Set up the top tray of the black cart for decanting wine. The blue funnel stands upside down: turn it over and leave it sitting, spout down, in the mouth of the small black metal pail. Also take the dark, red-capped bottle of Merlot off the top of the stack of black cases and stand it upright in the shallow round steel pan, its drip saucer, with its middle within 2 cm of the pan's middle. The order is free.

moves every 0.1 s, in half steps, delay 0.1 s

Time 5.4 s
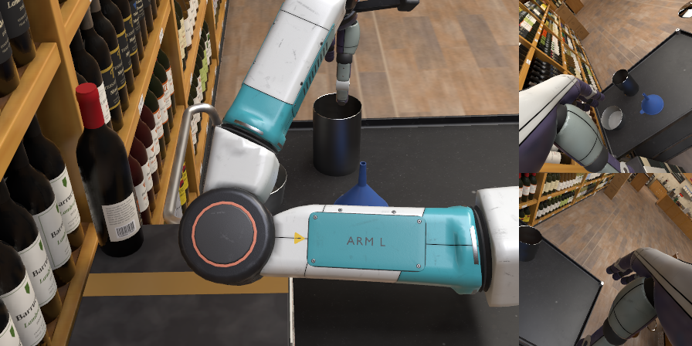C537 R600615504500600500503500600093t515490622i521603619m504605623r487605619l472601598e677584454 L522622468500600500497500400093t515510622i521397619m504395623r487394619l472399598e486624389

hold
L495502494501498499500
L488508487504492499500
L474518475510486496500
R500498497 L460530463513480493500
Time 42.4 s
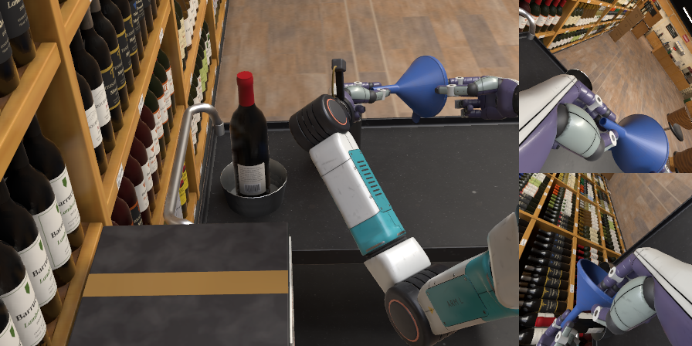C537 R575665525401503512512544589013t515534622i524560622m506564623r491531579l482532570e684665450 L546665525588518543547467418007t515464621i523440622m506445623r492472564l483469556e551693423

Rt500504500m500495500
Rt500505500m500494500
Rt500505500i500496499 Lt501484494i499508498m500507497
Rt500500499i500495499m500499500
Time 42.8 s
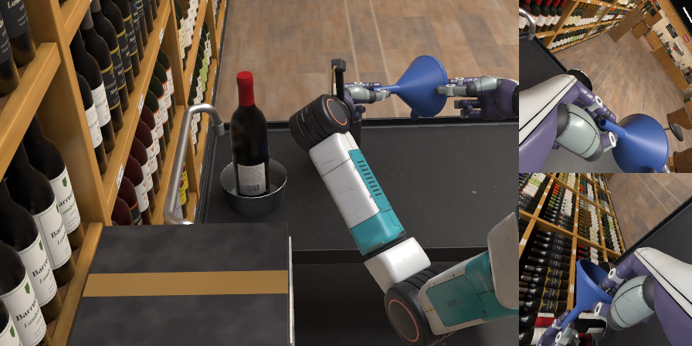C537 R574665525401503512512544589004t515539622i524559622m506557623r491531579l482532570e684665450 L546665525588518543547467418007t513465622i523442622m506445623r492472564l483469556e551693423

Rt500500499
Rt501509496i499498499m500494497r500500499
Rt503522490i498494498m499488494r500499496l501499497
Rt504532483i497489496m499483491l501499496
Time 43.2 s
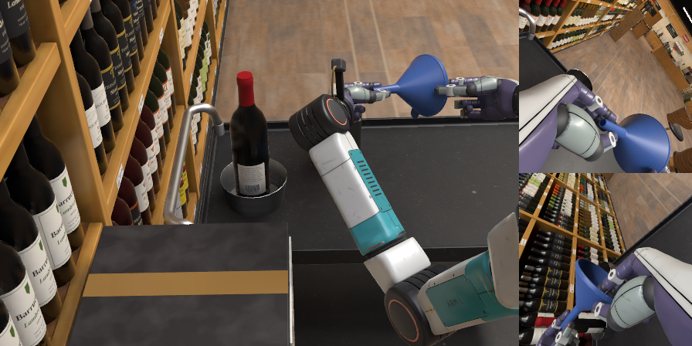C537 R574665525401503512512544589003t515538622i524556621m506556623r491531578l482532570e684665450 L546665525588518543547467418007t513465622i524442622m506445623r492472564l483469556e551693423

Rt505533482i497487495m499482491r500499496l502499496
Rr500499496l502500496
Rr500499496l502500496 Lt503484494
Rm500483490r500499496l501499496
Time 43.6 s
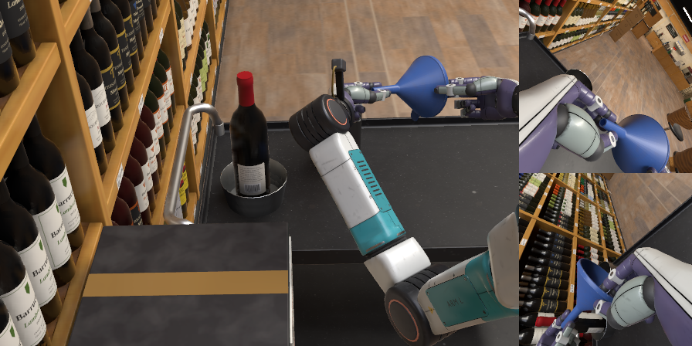C537 R574665525401503512512544589000t515541622i523555621m505555623r492530574l483531565e684665450 L546665525588518543547467418007t513465622i524442622m506445623r492472564l483469556e551693423

Rr500499496l501499496
Rt504532482r500499496l500499496
hold
Rr500499496
Rr500500496l500501498 Lt502488496i499506499m500505498
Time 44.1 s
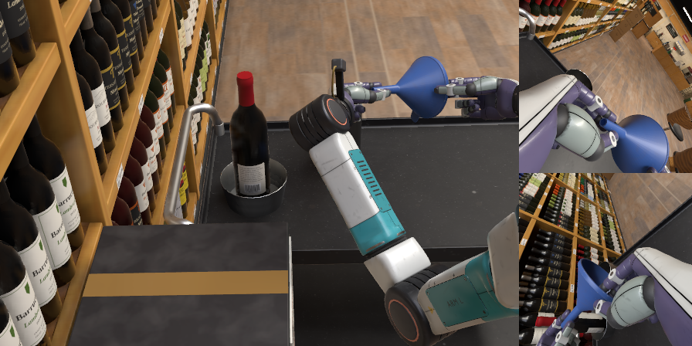C537 R574665525401503512512544589000t515541622i523555621m505555623r492528567l483530558e684665450 L546665525588518543547467418007t514465622i524442622m506445623r492472564l483469556e551693423

Lt500496499i500502500m500502500r500500499
Lt500501500i500499500m500499500r500500499
Rr500500497 Lr499500500
Li499499500m500499499r499500500
Lt500501500m500499500r500500499
Lt500503500i500497501m500497500r500500499
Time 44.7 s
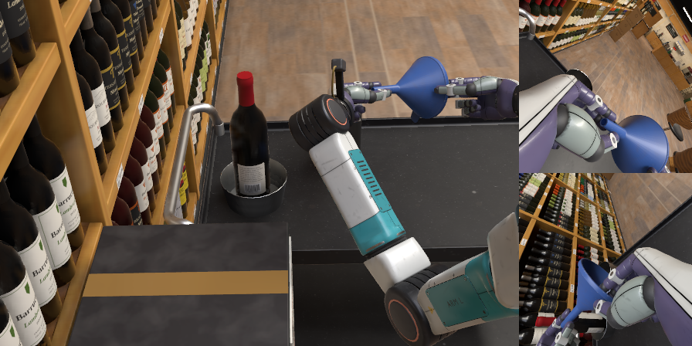C537 R574665525401503512512544589000t515541622i523555621m505555623r492528565l483531557e684665450 L546665525588518543547467418011t514467622i524440622m506443623r492472564l483469556e551693423

Lt500507500i500494501m500491500r500500503l500500502
Lt501509500i500488500m500485499r500501505l500500507
Lt501510500i500489500m500482498r500498509l500500510
Lt501508500i500491500m500484499r500499506l500501508
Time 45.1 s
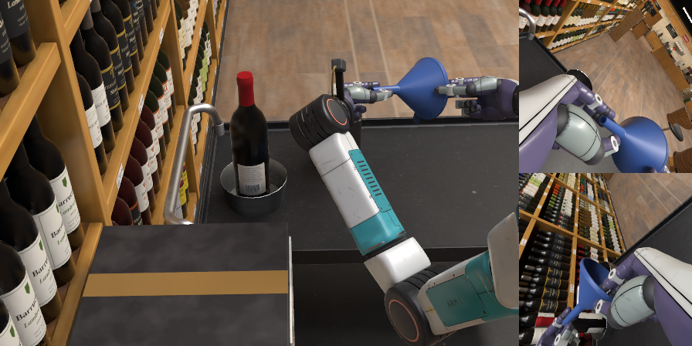C537 R574665525401503512512544589000t515541622i523555621m505554623r492528565l483531557e684665450 L546665525588518543547467418028t514474622i524431624m506432623r492472568l482469560e551693423

Li500496499m500494500r500499504l500499507
Lt500502500m500501501r500499503l500498506
Rt503531482i498487495m500484492r500501498 Lr500499503l500498504
L499498499
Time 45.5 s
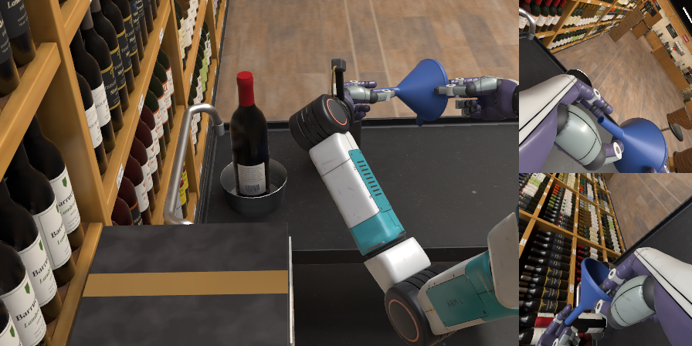C537 R574665525401503512512544589000t515541622i523555621m505554623r492528565l483531557e684665450 L546665525588518543547467418042t515480622i524425623m506422622r492471575l482469568e551693423

L489496494m500501500r499499502l500500502
L478494488500502500500
L461490479503504503500
L452486474504506507500
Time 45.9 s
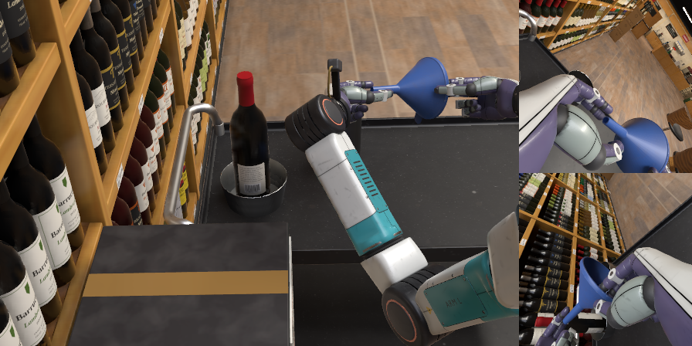C537 R574665525401503512512544589000t515540622i524555621m506554623r492529564l483531556e684665450 L543664523589518543546467418041t515480622i524425623m506424623r491469578l481468571e548692422

R500498500503498497500 L467486482508510514500
R501498501507494493500 L490488493510514520500
R504498502513490488500 L504490499513518523500
R504498502520486484500 L507490499513518523500
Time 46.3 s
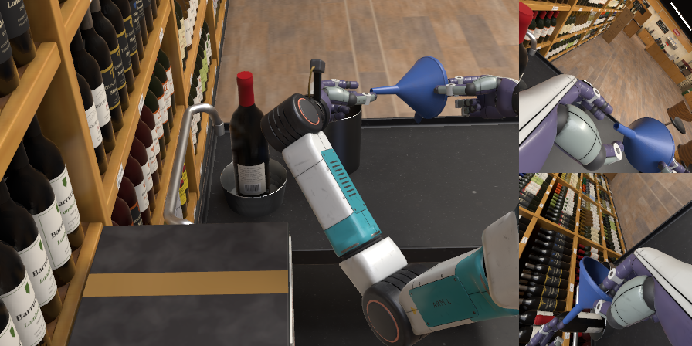C537 R574665525401505510511542590000t515540622i524555621m506554623r492529564l483531556e685663450 L537662520589525538543476413041t515480622i524425623m506425623r491469578l481468571e542690422

R503498500523484481500 L506490497513518523500
R504498502524484478500 L507492499515518525500
R503498503525484477500 L508490500515516525500
R501498501526484478500 L508490500513516523500
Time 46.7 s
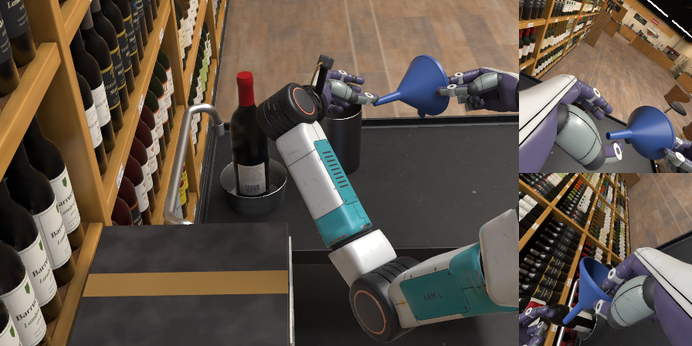C537 R575666525402521500504523597000t515540622i524555621m506554623r492529564l483531556e688652455 L539661520588539528532495405041t515480622i524425623m506425623r491469578l481468571e537687423

R503498500525484480500 L507490499513518523500
R503498500524482478500 L509490498513518523500
R501498501524482478500 L510492499513518523500
R501498501524484478500 L510492499513518523500
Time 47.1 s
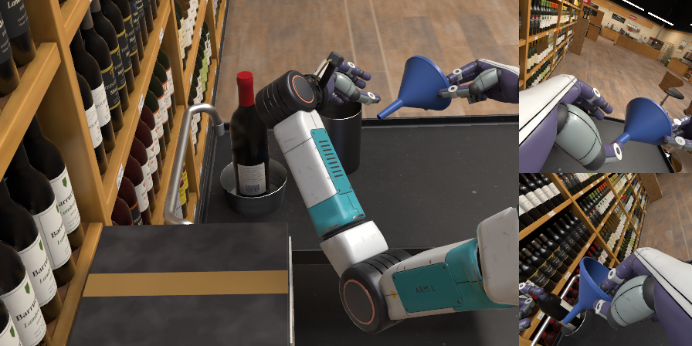C537 R576666525407535493495506600000t515540622i524555621m506554623r492529564l483531556e689642458 L540660519583551522521507402041t515480622i524425623m506425623r491469578l481468571e534685425

R500498500525484477500 L513492499513518523500
R500496500525482477500 L514490501513516523500
R501496499524484478500 L514490501513516523500
R503496500524484478500 L514492501513518523500
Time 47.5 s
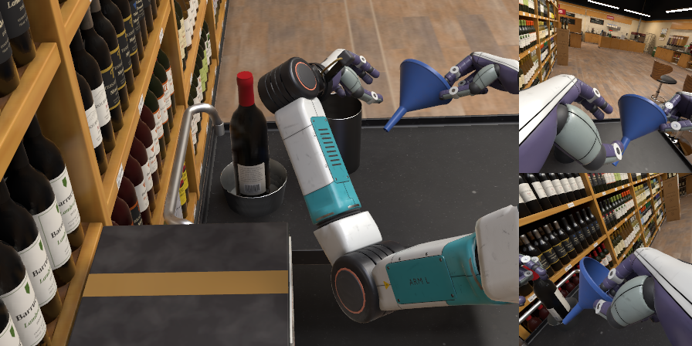C537 R576666526416554490480487597000t515540622i524555621m506554623r492529564l483531556e685624461 L543658519574565516503521402041t515480622i524425623m506425623r491469578l481468571e531681427

R501500499524482478500 L517494501513518523500
R500496500526484478500 L518494502513516523500
R499500499526484478500 L518492502513516523500
R500500497524484478500 L518492502512518525500
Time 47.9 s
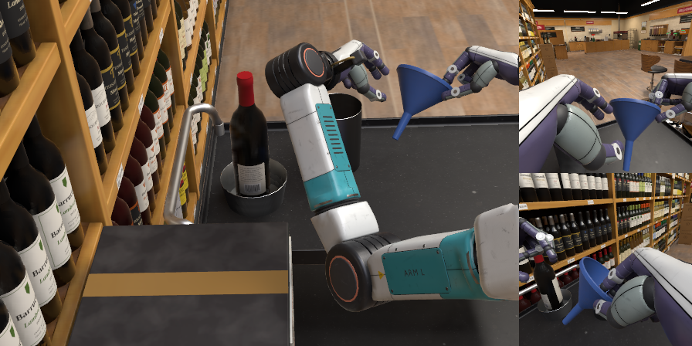C537 R576667526426566492467475591000t515540622i524555621m506554623r492529564l483531556e681615462 L546658520565574514488529405041t515480622i524425623m506425623r491469578l481468571e530679428

R501498499524484478500 L517492501512518525500
R500498497524482478500 L517494501513518523500
R500498497524482478500 L520494501515518525500
R500498500525484477500 L520494501513516523500
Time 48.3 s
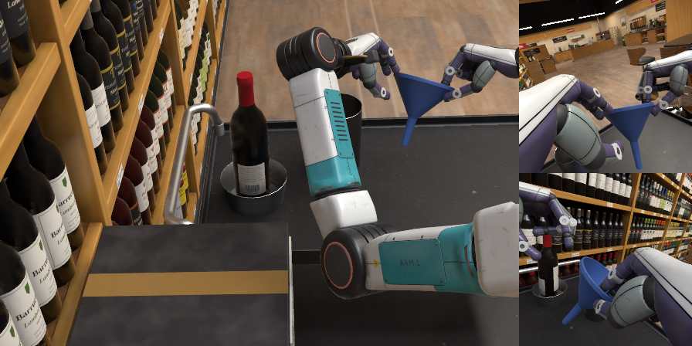C537 R577668526438579496451466580000t515540622i524555621m506554623r492529564l483531556e676606461 L549657520552584514469534411041t515480622i524425623m506425623r491469578l481468571e528675431

R500500497525484480500 L518494502513516523500e504492513
R500500497522486483500 L517494501513516520500
R500500497516490485500 L514494501509512516500
R499498499510494491500 L507496499505506509500
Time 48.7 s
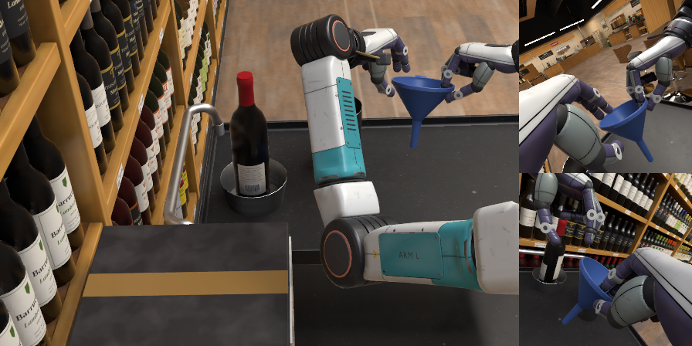C537 R578668526451587505437461567000t515540622i524555621m506554623r492529564l483531556e672601460 L553656521539591517453536419041t515480622i524425623m506425623r491469578l481468571e529673433

R499498499504496496500 L503498497503504503500
R501498499501498499500i497488496m498483490 L503500500501502501500
hold
hold
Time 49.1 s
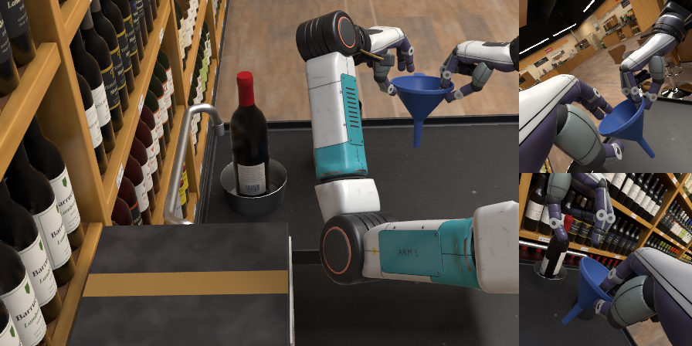C537 R578668526455589507433461563000t515540622i524555621m507554623r492529564l483531556e670600460 L554656521535592518448535422041t515480622i524425623m506425623r491469578l481468571e528673434

R499498499
hold
hold
R499498499 L500498497
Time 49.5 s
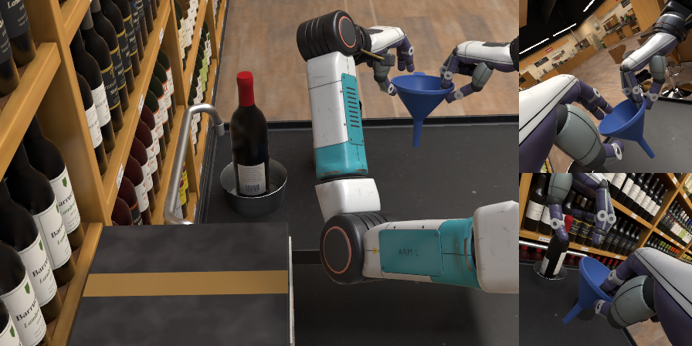C537 R578668526455589507433461563000t515540622i523554621m507554623r492529564l483531556e670600460 L554656521535592518448535422041t515480622i524425623m506425623r491469578l481468571e528673434

hold
hold
hold
L506504503500500503500t500498500i500501500m500501500
L510512505501500507500t500495500i500504500m500505500
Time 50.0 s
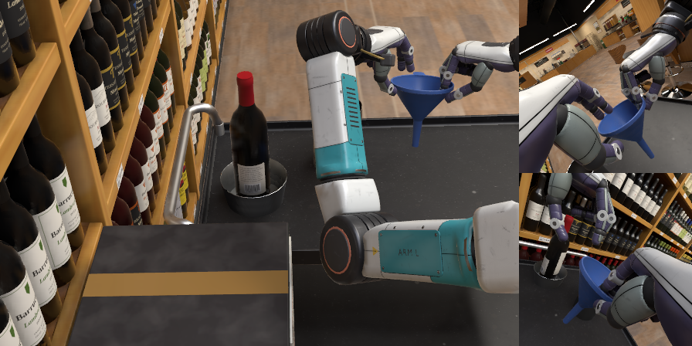C537 R577668526455589507433461563000t515540622i523554621m507554623r492529564l483531556e670600460 L554656521535592518448535422041t515480622i524425623m506425623r491469578l481468571e528673434

L515520508504502510500
L518528511504502510500t500495500i500504500m500505500
L517534509501502507500t500496500i500504500m500505500
L512532508t500496500i500504500m500505500
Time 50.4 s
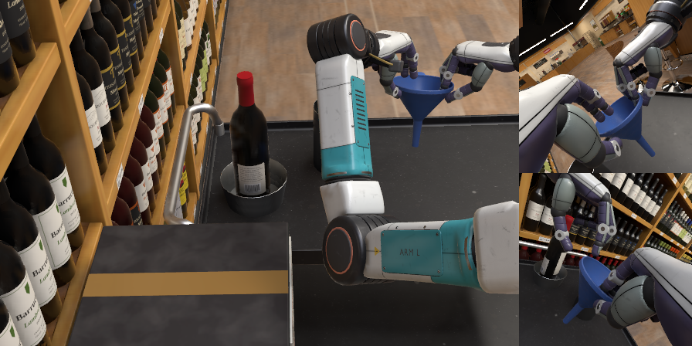C537 R577668526455589507433461563000t515540622i523554621m507554623r492529564l483531556e670600460 L556660523530594520445533423032t515476622i524429623m506429623r491469578l481468571e529674434

Ri498490496 L508524503t500496500i500504500m500505500
L504514502t500495500i500504500m500505500
Lt500495500i500504500m500505500
L501500499t500495500i500504500m500505500
